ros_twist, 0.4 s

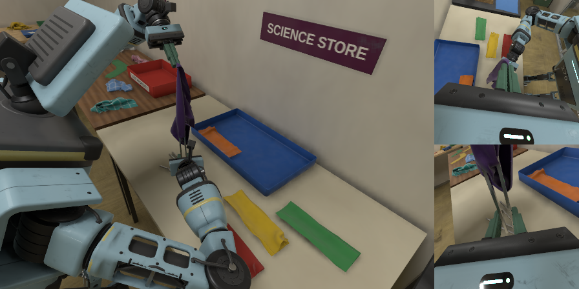R 493 -43 110, 43 82 -38, 88 -47 0, 22. L 526 17 443, -14 -75 -65, -98 19 0, 2. Base. Camera 119 -638 714, 53 58 -62, 75 -66 2

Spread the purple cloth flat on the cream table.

right_twist: {linear: {x: 0.000, y: 0.000, z: 0.000}, angular: {x: 0.00, y: 0.00, z: 0.00}}
right_gripper: {position: 0.014}
left_twist: {linear: {x: 0.000, y: 0.000, z: 0.000}, angular: {x: 0.00, y: 0.00, z: 0.00}}
left_gripper: {position: 0.000}
cmd_vel: {linear: {x: 0.000, y: 0.000}, angular: {z: 0.000}}
